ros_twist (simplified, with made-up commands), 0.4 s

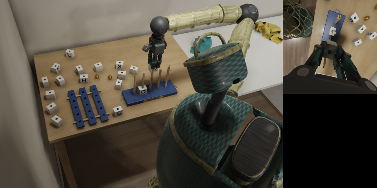R 475 -297 250, 1 0 -100, 85 -53 0, 31. Base. Camera -58 623 1178, 36 -56 -75, -80 -60 6

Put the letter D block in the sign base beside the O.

twist: {linear: {x: 0.003, y: 0.000, z: -0.016}, angular: {x: 0.00, y: 0.00, z: 0.00}}
gripper: {position: 0.021}
cmd_vel: {linear: {x: 0.000, y: 0.000}, angular: {z: 0.000}}
